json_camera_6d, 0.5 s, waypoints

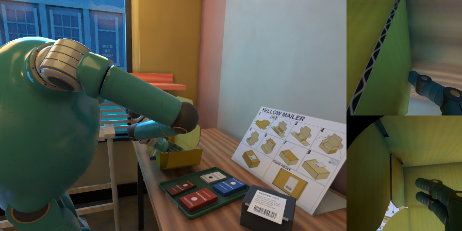R 44 178 875, 84 47 29, -22 -20 95, 33, tips 0 -26 146, 12 24 147, -12 25 147. L -53 153 1079, 65 74 17, -19 -6 98, 3, tips 0 13 143, 12 -8 144, -12 -7 146. Base. Camera 401, 3 -98 -20
{"right": {"position": [0.044, 0.178, 0.875], "rotation": [-0.504, 0.861, 0.068, -0.219, -0.203, 0.954], "gripper": 0.033, "thumb": [0.000, -0.026, 0.146], "index": [0.012, 0.024, 0.147], "middle": [-0.012, 0.025, 0.147]}, "left": {"position": [-0.053, 0.153, 1.079], "rotation": [-0.733, 0.673, -0.097, -0.187, -0.062, 0.980], "gripper": 0.003, "thumb": [0.000, 0.013, 0.143], "index": [0.012, -0.008, 0.144], "middle": [-0.012, -0.007, 0.146]}, "base": [0.000, 0.000, 0.000]}

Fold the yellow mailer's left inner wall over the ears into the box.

{"right": {"position": [0.042, 0.155, 0.868], "rotation": [-0.706, 0.708, -0.019, -0.243, -0.217, 0.945], "gripper": 0.034, "thumb": [0.000, -0.026, 0.146], "index": [0.012, 0.025, 0.147], "middle": [-0.012, 0.025, 0.147]}, "left": {"position": [-0.053, 0.153, 1.079], "rotation": [-0.733, 0.673, -0.099, -0.187, -0.059, 0.980], "gripper": 0.000, "thumb": [0.000, -0.008, 0.133], "index": [0.012, 0.007, 0.136], "middle": [-0.012, 0.017, 0.132]}, "base": [0.000, 0.000, 0.000]}
